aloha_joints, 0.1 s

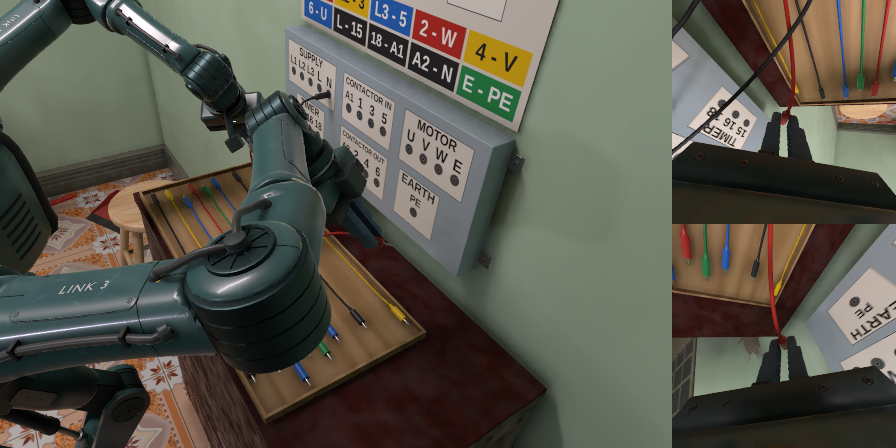R joints 112 40 -104 107 -111 93 -60, 534 -229 1037, 50 -37 -79, 76 62 20, 11. L joints 118 26 -116 103 76 -85 130, 536 166 1009, 49 36 -79, -76 61 -20, 11. Torso joints 352. Base. Camera 190 -631 1465, 45 64 -62, 84 -54 5
[2.061, 0.460, -2.027, 1.801, 1.322, -1.480, 2.268, 0.10, 1.958, 0.701, -1.817, 1.869, -1.942, 1.623, -1.055, 0.10, 0.352, 0.000, 0.000, 0.000]

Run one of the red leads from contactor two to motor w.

[2.081, 0.448, -1.991, 1.860, 1.296, -1.403, 2.235, 0.00, 2.004, 0.786, -1.774, 1.942, -1.927, 1.553, -1.184, 0.00, 0.352, 0.000, 0.000, 0.000]
